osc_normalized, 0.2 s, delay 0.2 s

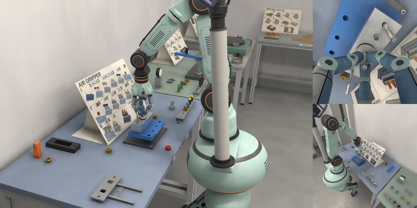R 297 -4 123, -2 -6 -100, 100 -1 -2, 6, tips 0 -11 146, 9 5 146, -10 6 146. Base. Camera -201 1256 768, 30 -86 -41, -94 -34 3

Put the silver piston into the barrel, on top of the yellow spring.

[-0.006, -0.002, -0.027, 0.000, 0.000, 0.000, 0.96, 0.000, 0.000, 0.000, 0.000, 0.000, 0.000, 0.000, 0.000, 0.000, 0.000, 0.000, 0.000]
